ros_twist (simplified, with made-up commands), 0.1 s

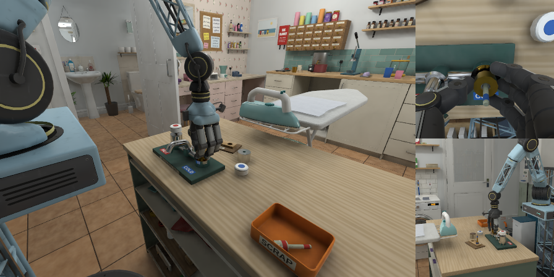R 506 22 77, 0 0 -100, -11 -99 0, 34, tips 0 -28 175, 30 17 175, 0 29 179, -30 17 176. Camera 129 -455 386, 59 70 -40, 76 -65 -1

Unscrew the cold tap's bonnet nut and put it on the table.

twist: {linear: {x: -0.001, y: 0.003, z: -0.005}, angular: {x: -0.01, y: 0.00, z: 1.94}}
gripper: {position: 0.019}
thumb: {thumb_x: 0.000, thumb_y: 0.016, thumb_z: -0.006}
index: {index_x: 0.000, index_y: 0.000, index_z: 0.000}
middle: {middle_x: 0.000, middle_y: 0.000, middle_z: 0.000}
ring: {ring_x: 0.000, ring_y: 0.000, ring_z: 0.000}
